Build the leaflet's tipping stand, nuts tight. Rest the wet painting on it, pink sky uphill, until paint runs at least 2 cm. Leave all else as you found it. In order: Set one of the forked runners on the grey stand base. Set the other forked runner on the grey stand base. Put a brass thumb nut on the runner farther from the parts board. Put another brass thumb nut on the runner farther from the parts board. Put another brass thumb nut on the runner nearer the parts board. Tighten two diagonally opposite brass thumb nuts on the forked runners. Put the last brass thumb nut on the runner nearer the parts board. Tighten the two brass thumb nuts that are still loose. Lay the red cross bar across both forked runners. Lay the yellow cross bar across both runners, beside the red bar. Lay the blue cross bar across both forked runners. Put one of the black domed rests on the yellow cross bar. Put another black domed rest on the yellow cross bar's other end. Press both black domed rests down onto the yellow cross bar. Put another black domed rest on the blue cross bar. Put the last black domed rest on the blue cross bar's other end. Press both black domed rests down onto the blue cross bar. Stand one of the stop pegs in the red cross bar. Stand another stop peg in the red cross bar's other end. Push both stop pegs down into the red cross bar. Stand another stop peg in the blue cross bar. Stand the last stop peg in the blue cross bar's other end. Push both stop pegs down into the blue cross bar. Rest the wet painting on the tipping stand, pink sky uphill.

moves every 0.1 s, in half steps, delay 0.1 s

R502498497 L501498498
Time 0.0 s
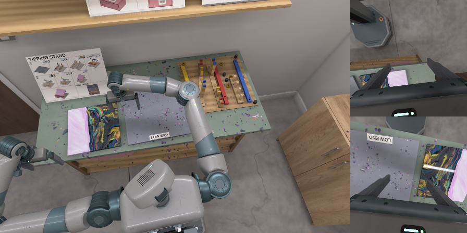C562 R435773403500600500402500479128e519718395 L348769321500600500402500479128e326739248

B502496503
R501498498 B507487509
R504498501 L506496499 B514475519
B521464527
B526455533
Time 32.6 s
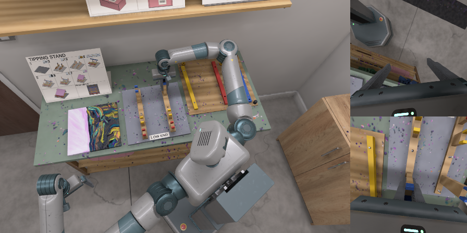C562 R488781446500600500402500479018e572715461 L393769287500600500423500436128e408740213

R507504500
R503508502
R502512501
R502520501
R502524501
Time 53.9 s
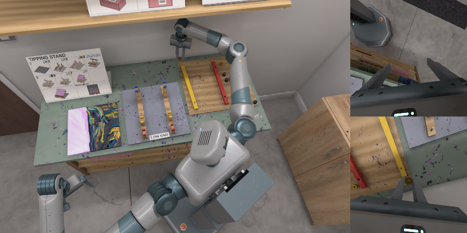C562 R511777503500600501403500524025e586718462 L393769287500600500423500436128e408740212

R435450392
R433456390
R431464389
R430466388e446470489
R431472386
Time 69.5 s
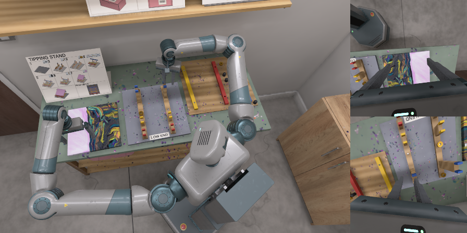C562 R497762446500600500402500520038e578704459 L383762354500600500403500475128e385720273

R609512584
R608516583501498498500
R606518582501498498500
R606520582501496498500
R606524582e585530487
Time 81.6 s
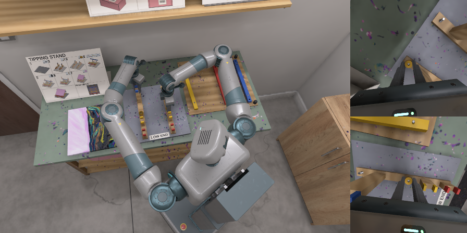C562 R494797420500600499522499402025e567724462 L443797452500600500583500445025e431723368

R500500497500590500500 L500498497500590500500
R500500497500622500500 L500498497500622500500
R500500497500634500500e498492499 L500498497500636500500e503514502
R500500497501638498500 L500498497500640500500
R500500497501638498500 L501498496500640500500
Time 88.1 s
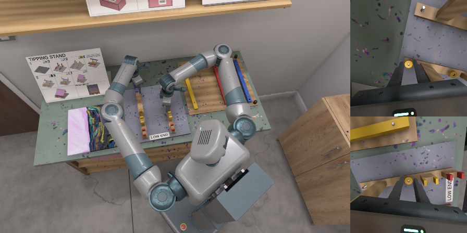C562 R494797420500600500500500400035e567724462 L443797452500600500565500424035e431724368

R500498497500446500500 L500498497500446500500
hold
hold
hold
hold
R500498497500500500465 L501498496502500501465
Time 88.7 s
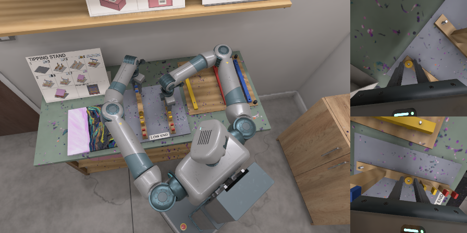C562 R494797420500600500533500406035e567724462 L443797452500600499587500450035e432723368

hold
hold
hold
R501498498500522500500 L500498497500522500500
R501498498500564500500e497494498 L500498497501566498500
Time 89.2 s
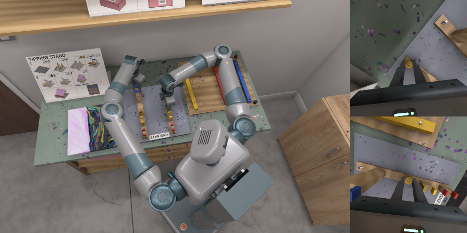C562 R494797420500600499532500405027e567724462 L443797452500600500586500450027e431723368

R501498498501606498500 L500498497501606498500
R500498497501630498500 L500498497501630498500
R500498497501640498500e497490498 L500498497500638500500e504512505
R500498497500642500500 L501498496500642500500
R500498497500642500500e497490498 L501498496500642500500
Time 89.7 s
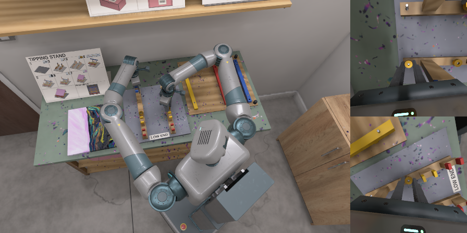C562 R494797420500600500454500411027e567723462 L443797452500600500523500403027e430725368

R500498497500642500500 L501498496500642500500
R500498497500642500500e495486496 L501498496500642500500
R501498498500642500500 L501498496500642500500
R501498498500642500500 L501498496500642500500e507510508
R501498498500642500500 L501498496500642500500
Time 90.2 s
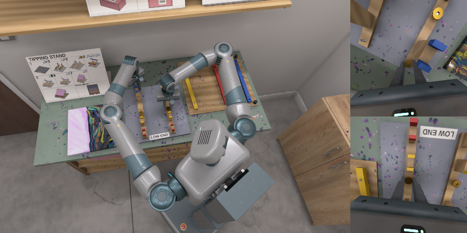C562 R494797420500600500400500496027e567720461 L443797453500600500427500432027e430727368

R500498497501642498500e492488497 L501498496500642500500
R500498497501642498500 L501498496500642500500
R500498497501642498500e495486496 L501498496500642500500e505506506
R500498497500642500500 L501498496500642500500
R501498498500642500500e500486497 L501498496500642500500
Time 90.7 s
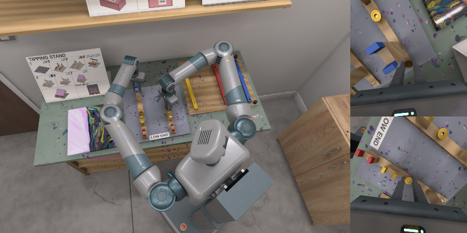C562 R494797420500600500447500585027e567717461 L443797453500600500405500530027e430728368

R501498498500642500500 L501498496500642500500
R500498497500642500500 L501498496500642500500e506504505
R500498497498642499500 L501498496500644500500
R500498497498642499500e494486495 L499498494500644500500
R500498497500642500500 L499498494500642500500
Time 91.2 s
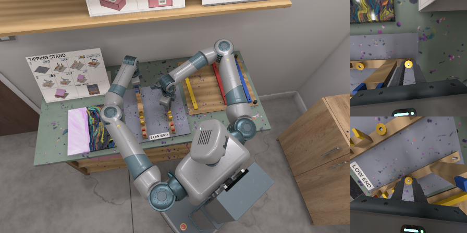C562 R494797420500600500548500588027e567714460 L443797452500600500479500598027e430729368

R500498497500642500500 L499498494500642500500
R500498497500642500500e498484496 L499498494500642500500e506506505
R501498498500642500500 L500498497500642500500
R501498498500642500500 L500498497500642500500
R501498498501642498500e495482494 L500498497500642500500e504506505
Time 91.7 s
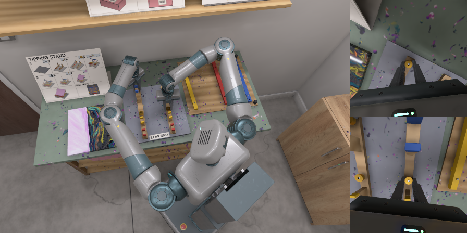C562 R494797420500600500600500502027e567710459 L443797452500600500575500566027e430730368

R500498497501632498500 L500498497500632500500
R500498497501592498500 L500498497500590500500
L500498497500546500500
R500498497500516500500 L500498497500516500500
hold
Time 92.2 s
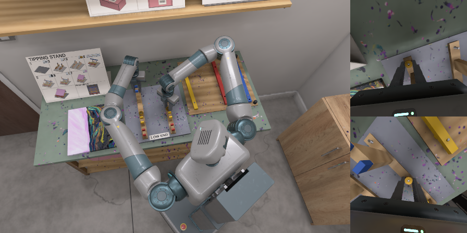C562 R494797420500600500577500436026e566707458 L443797452500600500600500502027e430731368

hold
R500498497500500500510 L500498497500500500510
R500498497500500500508 L500498497500500500508
hold
R501498498500470500500 L501496496502470501500
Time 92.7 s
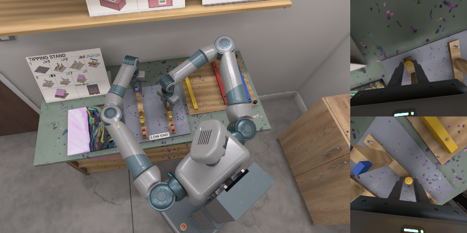C562 R494797420500600500577500436034e566707458 L443797453500600500600500501035e430731368

R501498498500426500500 L501496496502426501500
R501498498500386500500e499516504 L501496496500386500500e506498502
R500498497500366500500 L500498497500366500500
R500498497500360500500 L500498497500360500500
R500498497500358500500e499520504 L500498497500358500500e505498504
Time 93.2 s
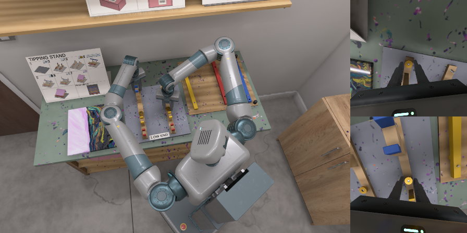C562 R494797420500600500600500496035e566709459 L443797452500600500579500561035e430730368

R500498497502358501500 L501498496500358500500
R500498497502358501500 L500498497500358500500
R501498496500358500500e501520506 L501498496500358500500e505498504
R500498497500358500500 L500498497500358500500
R500500497500358500500 L500498497502358501500
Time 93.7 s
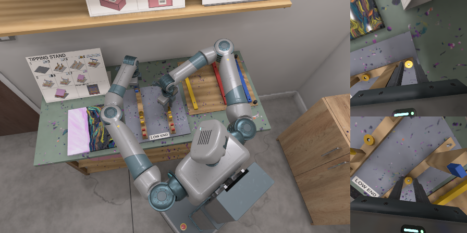C562 R494797420500600500553500585035e567713460 L443797452500600500486501599035e430730368

R500498497500358500500e500516503 L500498497500358500500e504496505
R500498497500358500500 L501498496500358500500
R500498497500358500500 L501496496500358500500
R500498497500358500500e502514504 L501496496500358500500
R500498497500358500500 L500498497500358500500
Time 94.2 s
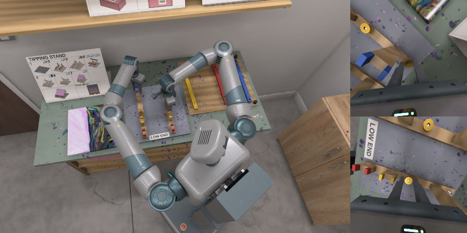C562 R494797420500600500453500588035e567717460 L443797452500600500407500537035e430728368

R500498497500358500500 L500498497500358500500e508496506
R500500497500358500500 L500498497500358500500
R500498497500358500500 L500498497500358500500
R501498498500358500500e500514503 L501498496500358500500e508496506
R501498498500358500500 L501498496500358500500
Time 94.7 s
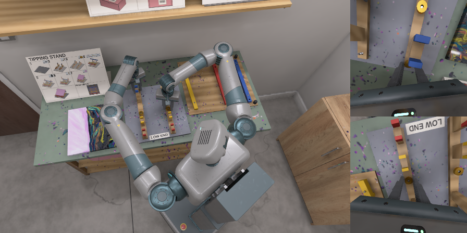C562 R494797420500600500400500503035e567720461 L443797452500600500422500437035e430727368

R500498497500358500500 L500498497500358500500
R500498497500358500500e499512502 L501498496500358500500e506498505
R500498497500358500500 L500498497500358500500
R500498497500358500500 L500496497502358501500e506490502
R500498497502358501500 L500498497502358501500
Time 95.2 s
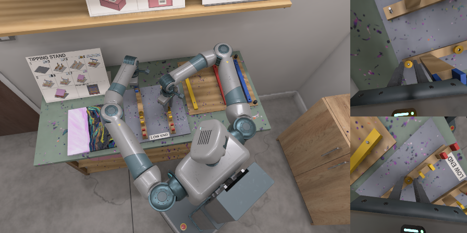C562 R494797420500600500448500414035e567722461 L443797452500600499516499401035e431726368

R500498497502358501500e499512502 L500498497502358501500
R500498497500376500500 L501498496500376500500
R500498497500420500500 L501498496501418498500
R500498497500462500500
hold
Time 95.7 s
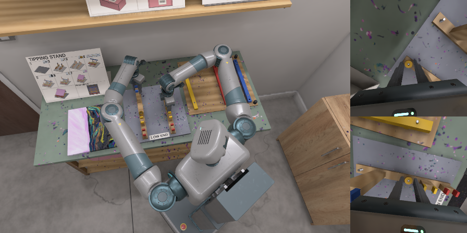C562 R494797420500600500531500405034e567724462 L443797452500600500585500448035e431724368

hold
hold
R501498498500500500465 L500498497500500500466
hold
hold
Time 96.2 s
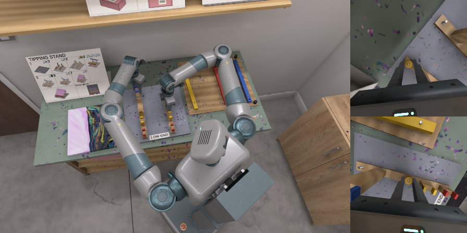C562 R494797420500600500533500406027e567724462 L443797452500600500587500450027e431724368

hold
R500498497500504500500 L500498497500504500500
R500498497500538500500 L500498497500538500500
R500498497500584500500e497492498 L500498497500584500500e506506505
R500498497500620500500 L500498497500620500500
R500498497500634500500 L500498497500636500500
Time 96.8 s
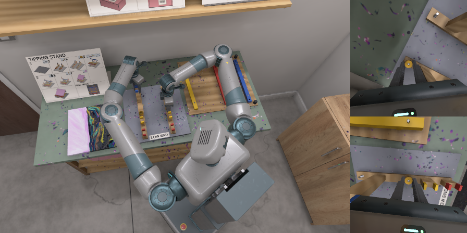C562 R494797420500600500505500400027e567724462 L443797452500600500569500427027e431724368

R500498497500640500500e497490498 L500498497500640500500e505512506
R500500497500642500500 L500498497500642500500
R500500497500642500500 L501498496500642500500
R501500498498642499500e497490498 L501498496500642500500e503512502
R501500498498642499500 L501498496500642500500
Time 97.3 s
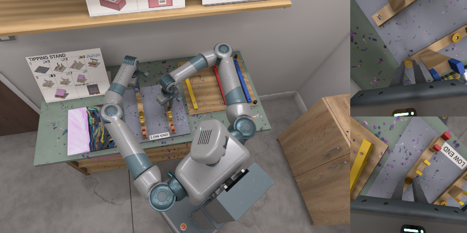C562 R494797420500600500417500445027e567722461 L443797453500600500472500404027e430726368

R501500498500642500500 L501498496500642500500
R501500498501642498500e497490498 L501498496500644500500e503510502
R501500498501642498500 L501498496500644500500
R501500498501642498500 L501498496500644500500
R501500498501642498500e497488498 L501498496500642500500e505508506
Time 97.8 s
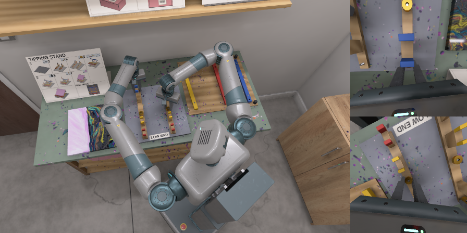C562 R494797420500600500411500545027e567719461 L443797453500600500403500477027e430727368

R501500498500642500500 L501498496500642500500
R501500498500642500500 L501498496500642500500
R501500498498642499500e497486498 L501498496500642500500e508508503
R501500498498642499500 L501498496500642500500
R501500498498642499500 L501498496500642500500
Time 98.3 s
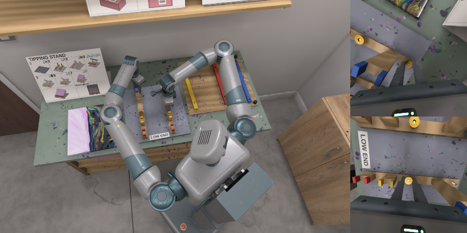C562 R494797420500600500495500600027e567716460 L443797453500600500432500573027e430729368

R501500498501642498500 L501498496500644500500e505506504
R501498498501642498500 L501498496500644500500
R500498497501642498500e495482496 L500498497500642500500
R500500497501642498500 L500498497500642500500
R500500497501642498500 L500498497500642500500
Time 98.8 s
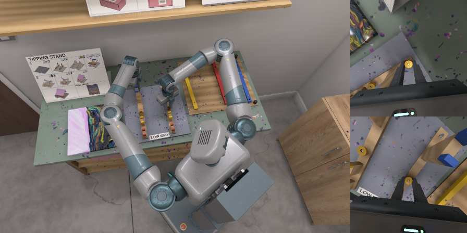C562 R494797420500600500584500554027e567713460 L443797452500600500530500595027e430730368

R500500497500642500500e494484495 L500498497500642500500e508504503
R500500497500642500500 L500498497500642500500
R500500497498642499500 L500498497500644500500
R500500497498618499500e494488495 L500498497500618500500
R500498497498574499500 L500498497500572500500
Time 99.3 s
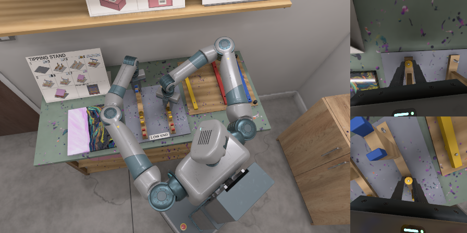C562 R494797420499600500589500454027e566709459 L443797452500600500598500521027e430731368

L500498497500532500500
hold
hold
hold
R500498497500500500510 L500498497502500501510
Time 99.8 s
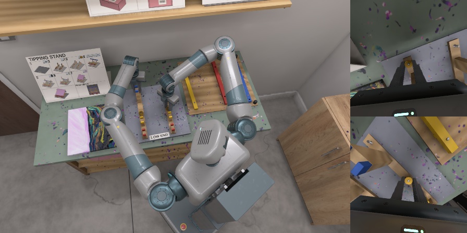C562 R494797420500600500577500436027e566707458 L443797452500600500600500499027e430731368

R500498497500500500508 L500498497502500501508
hold
L501496496500500500500
R501498498501492498500 L501496496500492500500
R501498498501452498500 L501498496500452500500e506498505
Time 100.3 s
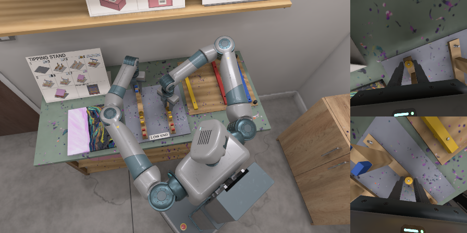C562 R494797420500600500577500436035e566707458 L443797452500600500600500499035e430731368

R500500497500408500500 L500498497500408500500
R500500497500376500500 L500498497500376500500
R500498497500364500500e501522506 L501498498500364500500e506498505
R501498498500360500500 L502498497500358500500
R500498497500358500500 L500498497500358500500
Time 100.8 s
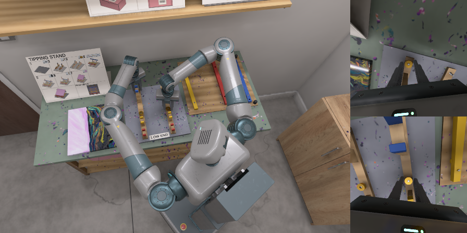C562 R494797420500600500600500504035e566710459 L443797452500600500575500567035e430730368

R500498497500358500500e502518504 L500498497500358500500e504498505
R500498497500358500500 L500498497500358500500
R500498497499358502500 L500498497500356500500
R500498497499358502500e502516504 L501498496500356500500e505498504
R501498498502358501500 L501498496500358500500
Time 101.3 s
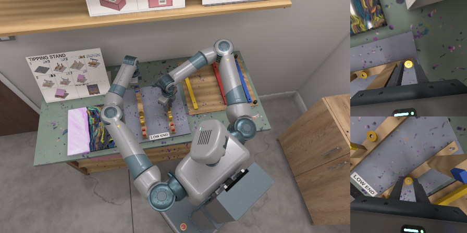C562 R494797420500600500546500589035e566714460 L443797453500600500478500598035e430729368

R500498497502358501500 L501498496500358500500
R501498496500358500500 L499498494500358500500e505498506
R500498497500358500500 L500498497500358500500
R500498497500358500500e500512503 L500498497500358500500
R500498497500358500500 L501496498500358500500
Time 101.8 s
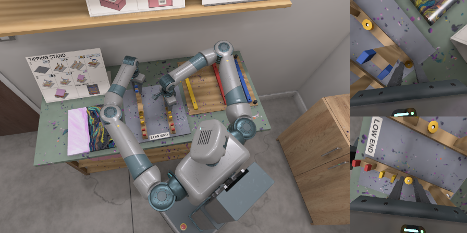C562 R494797420500600500446500584035e567717461 L443798452500600500404500529035e430728368

R500498497500358500500 L500498497500356500500e506496502
R500498497500358500500 L500498497500356500500
R500498497500358500500e500512503 L500498497500358500500
R500498497500358500500 L501498496500358500500
R500498497500358500500 L501498496500358500500e506498505
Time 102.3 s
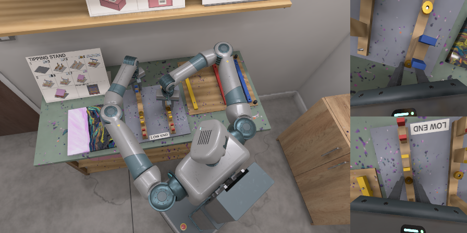C562 R494797420500600500400500494035e567720461 L443797453500600500428500431035e430727368

R500498497500358500500 L501498496500358500500
R500498497502358501500 L500498497500358500500e508496503
R501500498502358501500 L500498497500358500500
R501498498500358500500e499510502 L500496497500356500500e509494505
R500498497500358500500 L500496497502356501500
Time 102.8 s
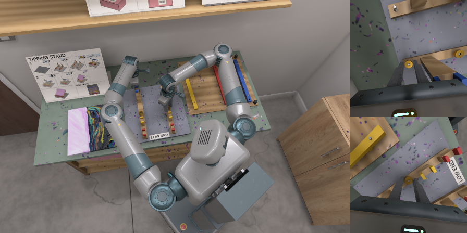C562 R494797420500600500456500410035e567723462 L443798452500600500524500403035e431726368

R500498497500360500500 L500496497502358501500
R500498497500392500500 L501498496500392500500e506498502
R500498497500436500500 L499500494500438500500
R500498497
hold
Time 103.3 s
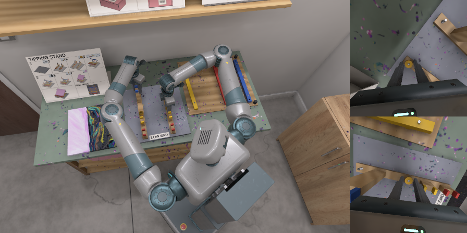C562 R494797420500600499532499405035e567725462 L443798452500600500586500449035e431724368

hold
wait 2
R500498497502502501465 L501496498501500498465
hold
R501498498500500500500 L500498497
hold
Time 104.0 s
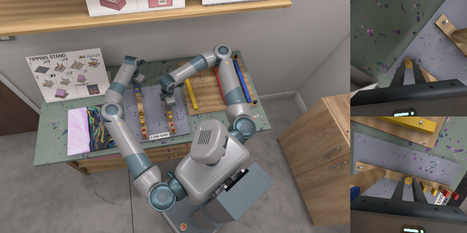C562 R494797420500600500533500406025e567725462 L443797452500600500587500450025e431724368

R501498498500502500500
R501498498501534498500e494494498 L500498497500534500500
R501498498501578498500 L500498497500580500500
R501498498501616498500 L500498497500618500500
R500498497501634498500e497488498 L500498497500634500500e503510502
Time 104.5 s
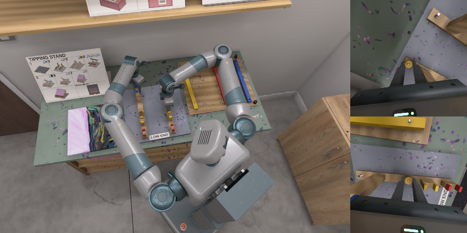C562 R494797420500600500507500400025e567724462 L443797452500600500570500429025e431724368

R500498497501640498500 L500498497500640500500
R500498497501642498500 L500498497500642500500
R500498497500642500500e497490498 L500498497500642500500e505512504
R500498497500642500500 L501498496500642500500
R501498498500642500500 L501498496500642500500
